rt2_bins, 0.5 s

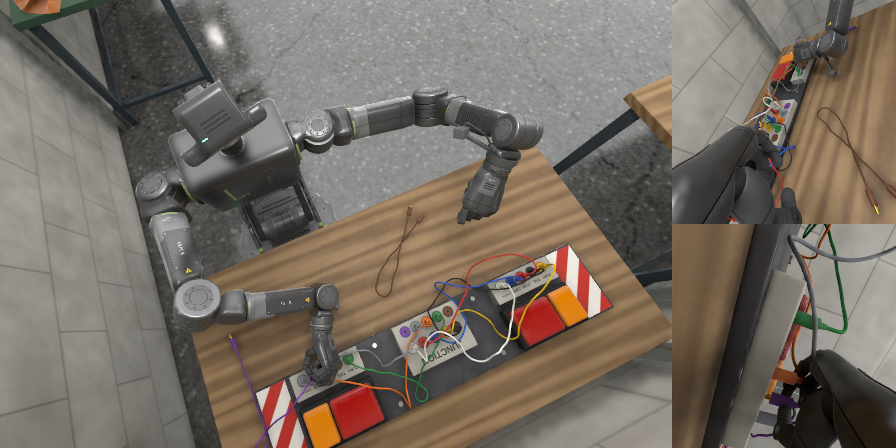R 640 -58 897, 44 -85 -30, 90 41 15, 0, tips 15 35 106, 18 57 108, 7 45 62, -10 43 56, -22 42 51. L 418 473 1042, 0 0 -100, -70 71 0, 15, tips 17 -25 106, 17 -68 108, 6 -43 75, -10 -40 66, -21 -39 60. Base. Camera 552 89 1781, -30 10 -95, 41 91 -4

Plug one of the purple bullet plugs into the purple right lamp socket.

0 127 128 117 139 110 129 255 128 128 128 128 128 128 128 128 128 128 128 128 128 128 128 127 128 128 128 128 128 214 128 128 128 128 128 128 128 128 128 128 128 128 128 128 128 128 128 128
